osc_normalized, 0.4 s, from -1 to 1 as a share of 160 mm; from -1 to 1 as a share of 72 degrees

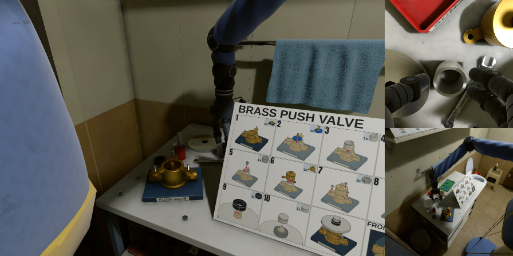R 839 -73 845, 0 0 -100, -72 -69 1, 57, tips 0 -40 176, 15 39 178, -15 39 178. Camera 69 -281 1276, 84 36 -42, 37 -93 -4

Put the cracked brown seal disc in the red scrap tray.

[-0.034, 0.019, 0.150, 0.000, 0.004, 0.000, 0.39, 0.000, 0.045, 0.000, 0.000, -0.052, 0.000, 0.000, -0.052, 0.000]
